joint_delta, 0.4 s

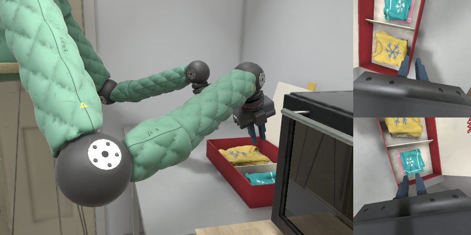R joints 15 42 -26 113 44 -78 -53, 714 -287 202, 38 22 -90, 93 -9 37, 18. L joints 28 19 -50 107 32 -90 -41, 670 -52 168, 21 -24 -95, -97 9 -24, 18. Torso joints 938. Base. Camera 199 -1071 506, 30 92 -26, 95 -31 1

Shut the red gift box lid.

R495509511520494514503500 L467562522567506491498500 B500500500
